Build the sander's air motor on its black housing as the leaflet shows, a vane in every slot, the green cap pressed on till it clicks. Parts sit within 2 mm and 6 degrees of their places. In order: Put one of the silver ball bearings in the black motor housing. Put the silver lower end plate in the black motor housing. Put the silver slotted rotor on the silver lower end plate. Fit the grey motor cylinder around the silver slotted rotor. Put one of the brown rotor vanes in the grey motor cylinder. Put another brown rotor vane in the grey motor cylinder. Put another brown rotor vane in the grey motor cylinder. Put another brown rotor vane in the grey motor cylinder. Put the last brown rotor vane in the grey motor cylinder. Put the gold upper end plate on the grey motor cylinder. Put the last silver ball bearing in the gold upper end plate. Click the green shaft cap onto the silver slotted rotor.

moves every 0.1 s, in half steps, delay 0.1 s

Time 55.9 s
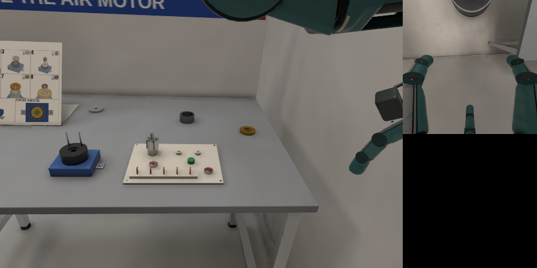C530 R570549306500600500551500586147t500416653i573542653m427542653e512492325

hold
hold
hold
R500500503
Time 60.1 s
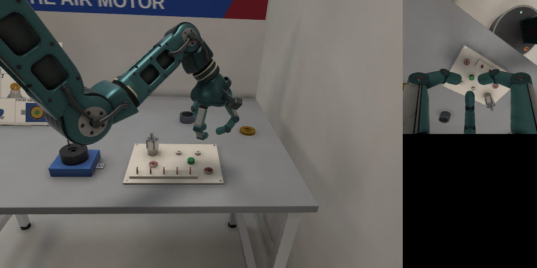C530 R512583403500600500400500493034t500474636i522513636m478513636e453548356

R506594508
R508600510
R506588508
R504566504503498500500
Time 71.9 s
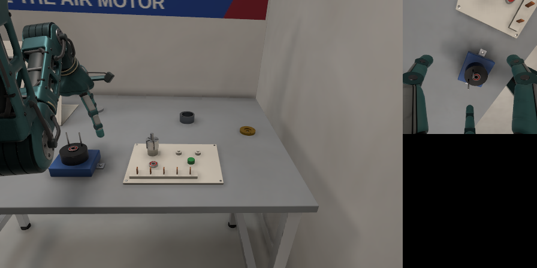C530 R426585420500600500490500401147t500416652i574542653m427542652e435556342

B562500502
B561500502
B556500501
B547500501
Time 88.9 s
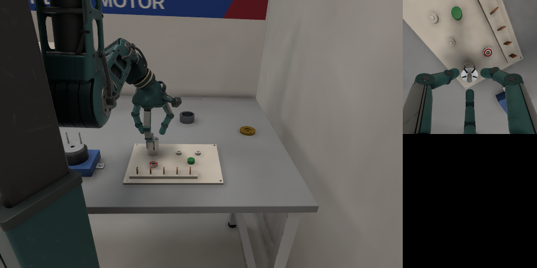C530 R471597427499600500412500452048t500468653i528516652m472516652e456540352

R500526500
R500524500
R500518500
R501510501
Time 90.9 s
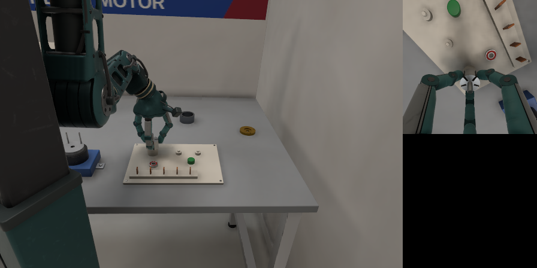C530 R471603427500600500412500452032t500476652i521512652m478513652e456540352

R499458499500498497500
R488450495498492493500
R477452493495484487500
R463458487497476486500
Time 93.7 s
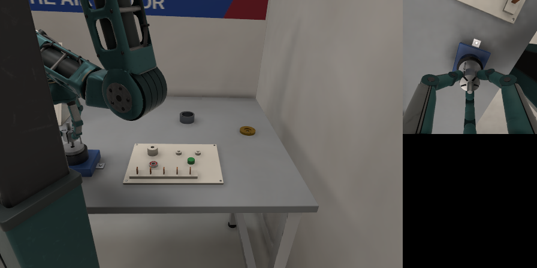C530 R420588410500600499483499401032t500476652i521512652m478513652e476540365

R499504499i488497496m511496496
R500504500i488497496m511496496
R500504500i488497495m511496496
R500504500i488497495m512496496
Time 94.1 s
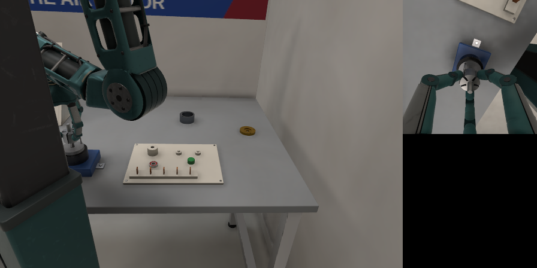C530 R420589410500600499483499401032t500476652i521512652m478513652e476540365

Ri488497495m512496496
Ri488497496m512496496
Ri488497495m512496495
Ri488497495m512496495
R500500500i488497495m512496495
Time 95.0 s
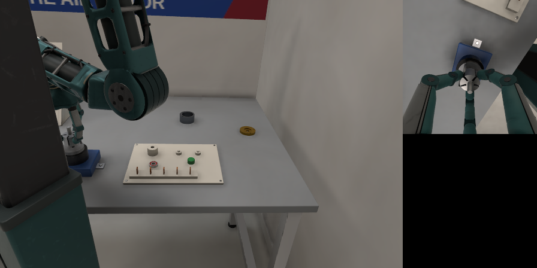C530 R420591410499600500484500401032t500476652i521512652m478513652e477540364

R500510500i488497495m512496495
R500506500i488497495m512496495
Ri488497496m512497496
R500502500t500506498i491498497m509497497
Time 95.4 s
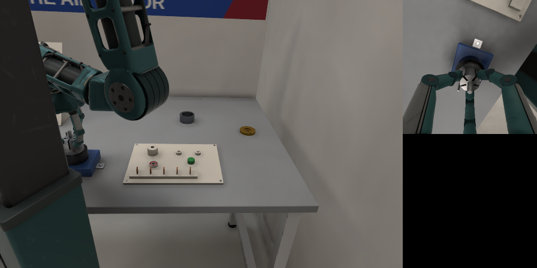C530 R419594410499600500484500401032t500476652i521512652m478513652e477539364

Rt500502499i497499499m503499499
Rt500499500i501500500m499500500
Rt500499500m499501500
Rt500498500i502501500m498501500
Rt500498500i502501500m498501500
Rt500496500i504502500m497502500
Ri503501500m498501500
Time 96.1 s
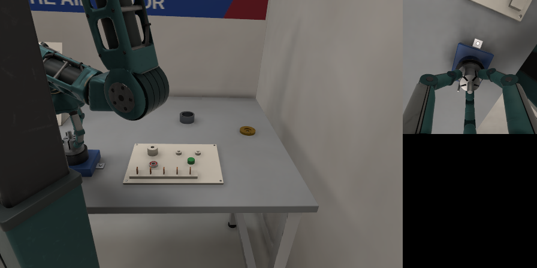C530 R419594410499600500484500401038t500473653i524514652m476514652e477539364

hold
Rt500499500
Rm499500500
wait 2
R500464500
R503432503t500497500i502501500m498501500
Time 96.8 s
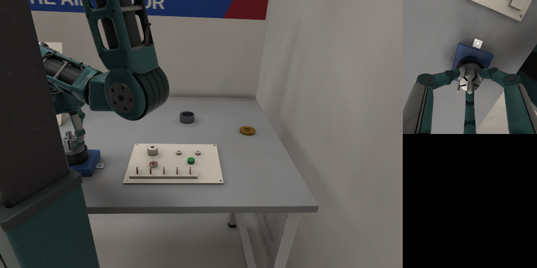C530 R420593410499600500484500401044t500470653i526515652m473515652e477540364

R519422520t500492500i507504500m493504500
R539434541t500489500i510506500m491505500
R558460561
R570486575
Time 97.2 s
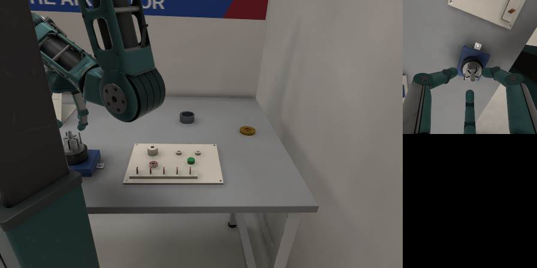C530 R425578415499600500484500401061t500461653i534519653m467519653e473540360

R576504580m498501500
R571510579501504499500
R560512565501522499500
R548512552501546499500
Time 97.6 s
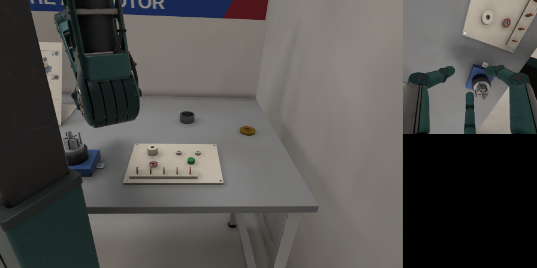C530 R439579430499600499482499402067t500458653i537521653m464521653e465540356

R543514548501568499500
R543514550501582499500
R545512555503588500500
R542512558504590498500
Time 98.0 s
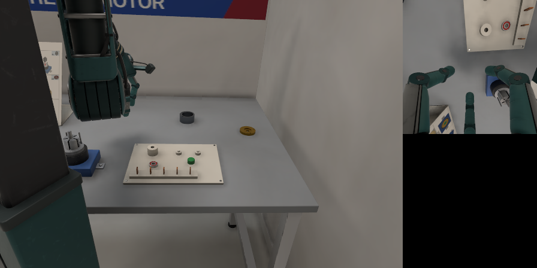C530 R449581440499600500442499419067t500458653i537521653m464521653e459542366

R539512561506592500500
R540512563507592501500
R543512566509592502500
R543514569511590502500
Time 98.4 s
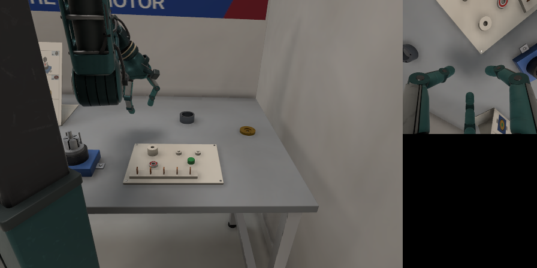C530 R459584455499600506402500481067t500458653i537521653m464521653e454542387

R543514575516588506500
R546514580519588509500
R545514584523586513500
R543512586526584516500
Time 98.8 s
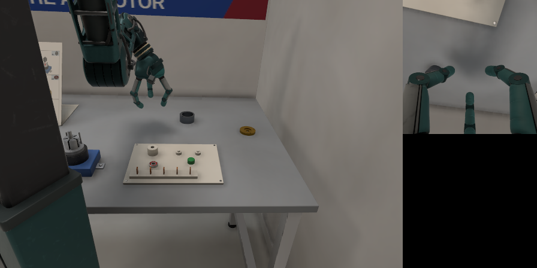C530 R467587469500599516407494537067t500458653i537521653m464521653e454538401

R539510576528584520500
R535510565525586523500
R531510550518586525500
R527508538514586526500
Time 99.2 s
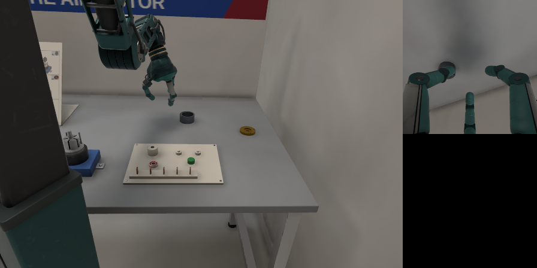C530 R476590487503594534455470584067t500458653i537521653m464521653e461531417

R525508526508588527500
R523508516503588527500
R520508502495586526500
R518508489490586526500
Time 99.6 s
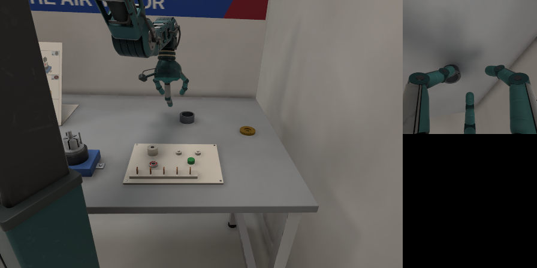C530 R481592492507593536512463592067t500458653i537521653m464521653e466527422

R517508478483586525500
R516510471479586526500
R514510472478586524500
R516512479482586519500
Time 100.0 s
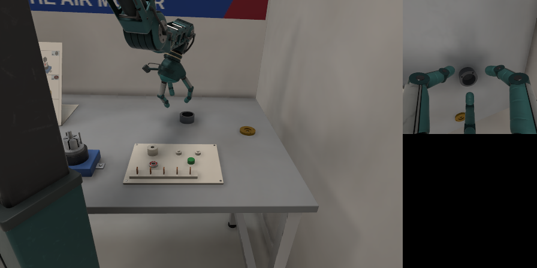C530 R485594486507598518576483563067t500458653i537521653m464521653e474523426

R516512488487588518500
R518512492489590515500
R518512498491590510500
R519512503493590507500
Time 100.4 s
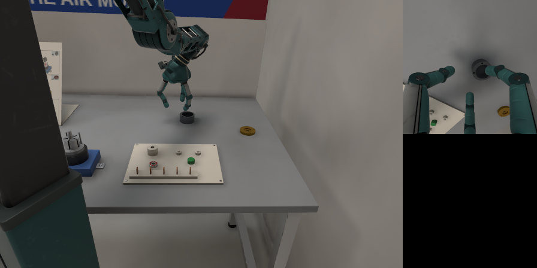C530 R488597484503600504600497505067t500458653i537521653m464521653e478524423

R516514509496590504500
R515514511497592503500
R515512514499592501500
R516512515500590500500
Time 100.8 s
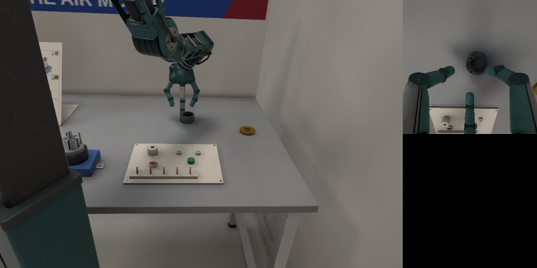C530 R491599485500600500586500449067t500458653i537521653m464521653e478527418

R515512514500580500500
R513512512501570499500
R510512512501552499500
R506514508501536499500
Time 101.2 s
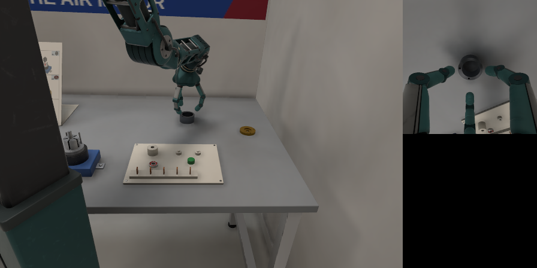C530 R495602489500600500538500407067t500458653i537521653m464521653e474531414

R503508506501518499500
hold
hold
R501500499500500500500
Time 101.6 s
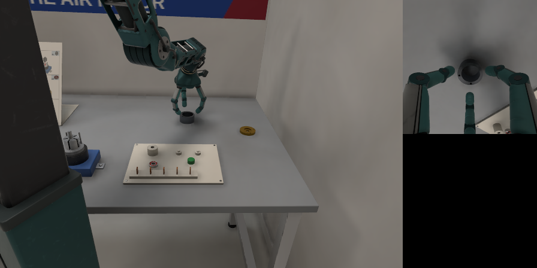C530 R495603490500600500527500404067t500458653i537521653m464521653e474531414

hold
R500506500
R501514501500502500500
R501520501
R501524499
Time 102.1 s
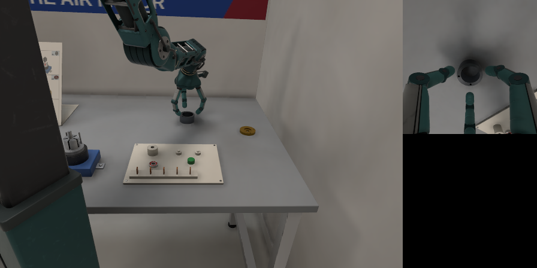C530 R496605490500600500526500403067t500458653i537521653m464521653e474530415

R500524500
R500524500
R500516500
R500510500
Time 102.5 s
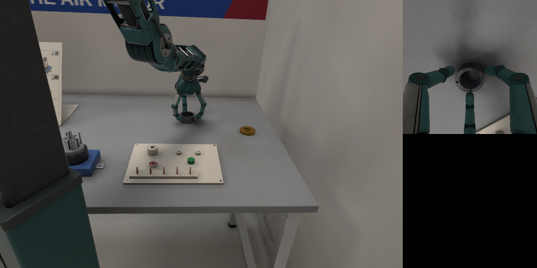C530 R496610489500600500526500403067t500458653i537521653m464521653e475529416

hold
hold
hold
Rt500506500i496497500m504497500
hold
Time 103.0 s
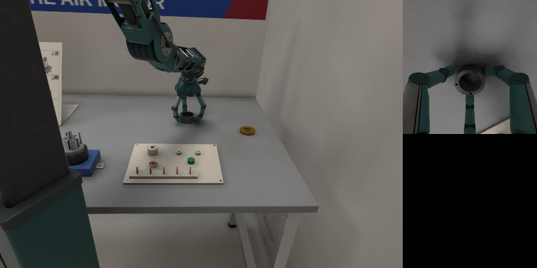C530 R496611490500600500526500403065t500459653i536521653m465520653e475529417

Rt500506500i496497500m504497500
Rt500506500i496497500m505497500
Rt500501500i496497500
Ri496497500m501500500
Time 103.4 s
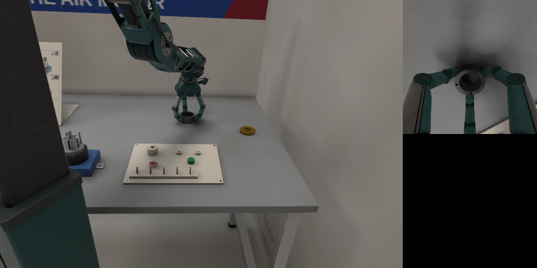C530 R496611490500600500526500403055t500464653i531518653m469518653e475529417

Rt500504499i497499499m503498499
Rt500509498i494496498m508496498
Rt500512497i490494496m512493496
Ri489494497m513492496
hold
Ri489494497m512493496
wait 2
R499488499500494500500
R499476499500484500500
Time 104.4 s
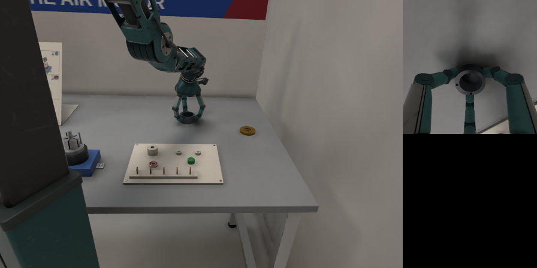C530 R496611489500600500526500403052t500466653i530517652m470518653e475529416

R497476497500464500500
R494480495500442500500
R490482493500424500500
R487482493500414500500
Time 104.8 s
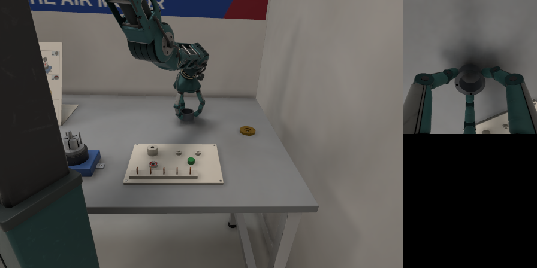C530 R495607488500600500555500416052t500466653i530517652m470518653e477527418

R485482492501410499500
R485482489503410500500
R482484487504410498500
R482484487504410496500
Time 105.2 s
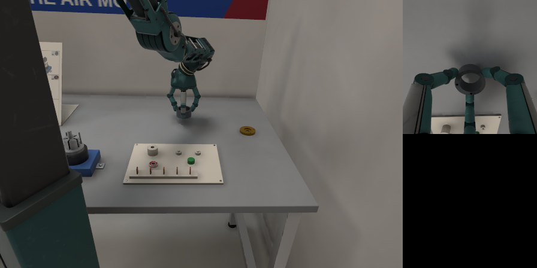C530 R492603487501600502594500467052t500466653i530517652m470518653e480522425

R482484487508412491500
R483482489512412490500
R481484491508412488500
R483484495502410489500
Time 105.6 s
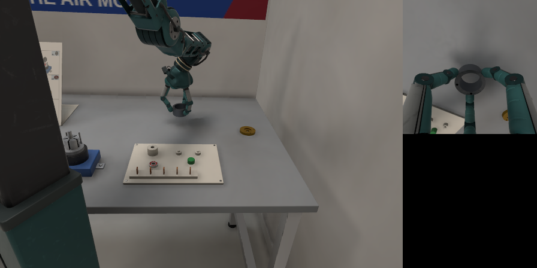C530 R488600484504599511595493531052t500466653i530517652m470518653e477522426

R482484499500410489500
R482484502500412489500
R482484508498412487500
R484484515498412487500
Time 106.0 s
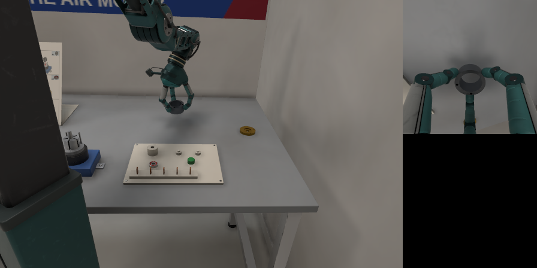C530 R485598484504599514562487577052t500466653i530517652m470518653e474520429

R483484522505412486500
R483484525511412485500
R481484515508412485500
R479484500502410486500
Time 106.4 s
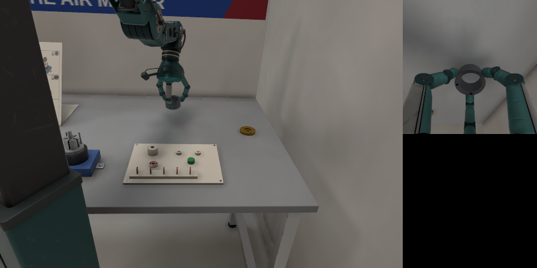C530 R481594489503598521494480598052t500466653i530517652m470518653e465521430

R474486481495410485500
R470484467489412485500
R467482451482412487500
R462482438478412488500
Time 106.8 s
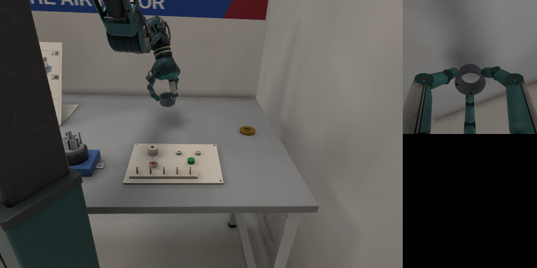C530 R476591486501598518440486579052t500466653i530517652m470518653e460527423

R459482432481412491500i489494496m511492496
R459480435483414495500m511492496
R459480444487418496500m511492496
R461480456491424498500m511492496
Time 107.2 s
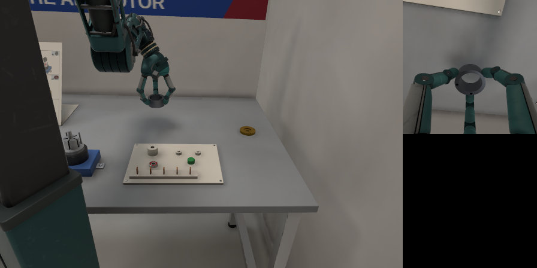C530 R467587471500600503402499521052t500466653i530517652m469518653e453537405

R466482466496438499500m511492496
R466482472497456500500m511492496
R449478461499476501500m511492496
R431474451m511492496
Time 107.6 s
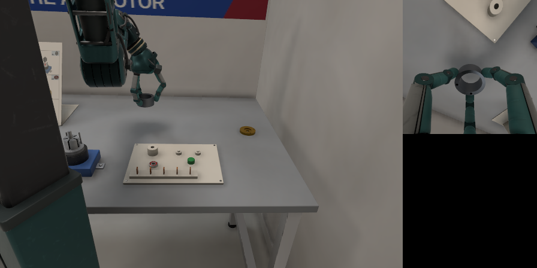C530 R459583464500600500402500480052t500466653i530517652m469518653e452540395

R434482453m511492496
R453494465m511492496
R475500480m511492496
Rm511492496
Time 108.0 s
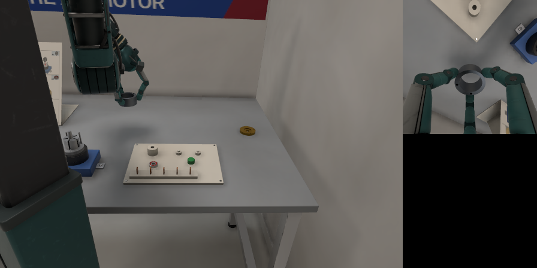C530 R447580455500600500402500479052t500466653i530517652m469518653e450541391

Rm511491496
Rm511491496
Rm511491496
Rm511491496 B493500500
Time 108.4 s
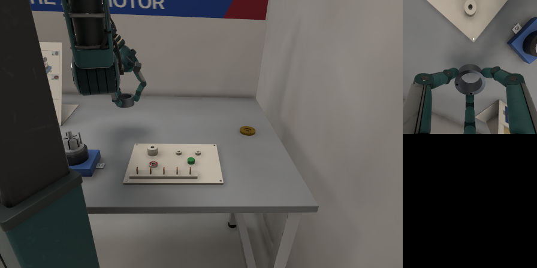C530 R447580455500600500402500479052t500466653i530517652m470518653e450541391

Rm511491496 B480500500
Rm511491496 B465500500
Rm511491496 B453500499
Rm511491496 B444500499
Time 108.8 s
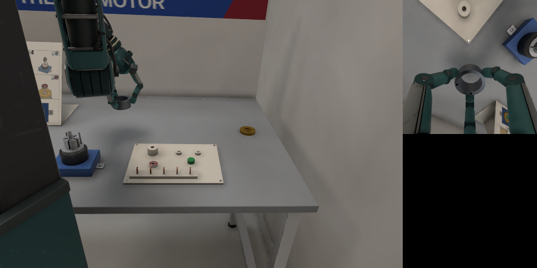C530 R442581447499600499402499479052t500466653i530517652m469518653e444541380

Rm511491496 B439500499
R499498499m511491496 B437500500
Rm511491496 B440500500
Rm511491496 B447500500
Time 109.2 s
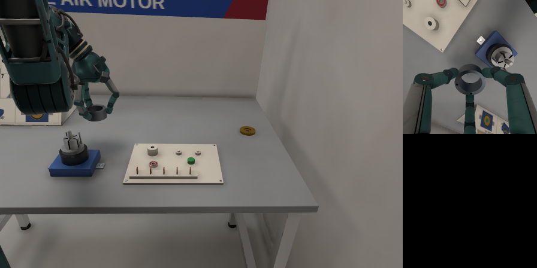C530 R430580427500600500402500479052t500466653i530517652m470518653e434541363

Rm511491496 B457500499
Rm511491496 B469500499
Rm511491496 B484500500
Rm511491496
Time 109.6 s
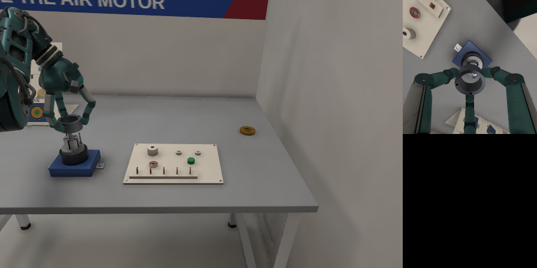C530 R420580410500600501402500479052t500466653i530517652m470518653e424541347

Rm511491496
Rm511491496
Rm511491496
Rm511491496
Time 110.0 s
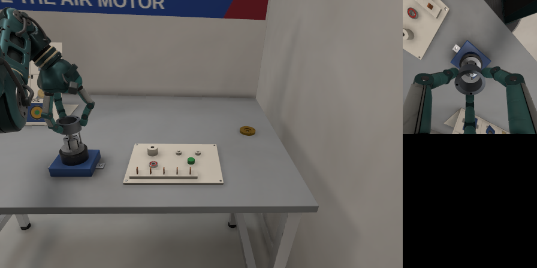C530 R420581411500600500402500479052t500466653i530517652m470518653e424541346

Rm511491496
Rm511491496
Rm511491496
Rm511491496
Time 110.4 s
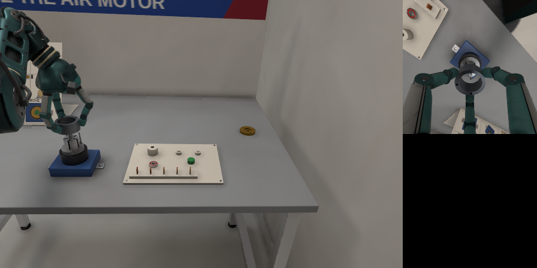C530 R420580410500600500402500479052t500466653i530517652m470518653e424541346

Rm511491496
Rm511491496
R497502497m511491496
R499506499500498500500m511491496
